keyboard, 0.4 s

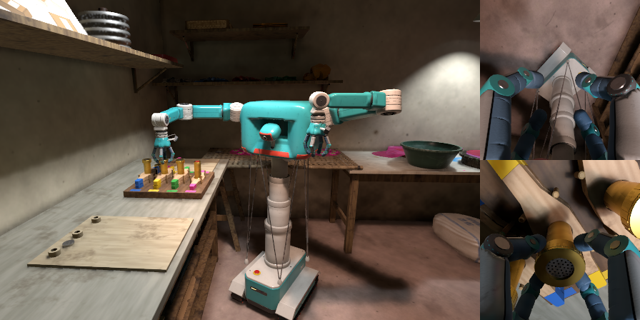R -402 357 1384, 0 100 -1, 9 -1 -100, 41, tips 0 -27 122, 27 0 122, 0 28 122, -28 0 122. L 315 260 1116, 1 100 1, -59 1 -81, 45, tips 0 29 124, 30 0 123, 0 -29 123, -30 0 123. Base. Camera 499, 0 25 97, 100 1 0

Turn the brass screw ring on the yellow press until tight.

R> z13 thumb 0 -8 1 index 8 0 1 middle 0 7 1 ring -6 0 0 L> x1
